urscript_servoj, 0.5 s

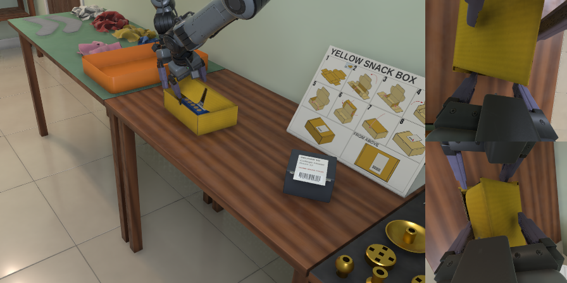R joints 32 21 -109 90 2 -51 14, 264 26 107, 35 28 -89, 93 5 38, 94. L joints 43 37 -113 89 -18 -18 35, 262 125 79, 2 -36 -93, -100 -3 -1, 80. Torso joints 683. Base. Camera -335 -1101 666, 45 73 -52, 86 -51 4
servoj([0.5660, 0.3704, -1.9030, 1.5707, 0.0365, -0.8891, 0.2393]) # right
rq_move(0) # right
servoj([0.7460, 0.6542, -1.9710, 1.5532, -0.3179, -0.3227, 0.6169]) # left
rq_move(38) # left
set_torso([0.683])
set_base([0.000, 0.000, 0.0000])

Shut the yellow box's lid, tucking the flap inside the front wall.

servoj([0.5163, 0.3518, -1.6173, 1.4674, -0.4497, -0.7591, 0.4104]) # right
servoj([0.7331, 0.6316, -1.9688, 1.5186, -0.3261, -0.3306, 0.6371]) # left
rq_move(37) # left
set_torso([0.682])
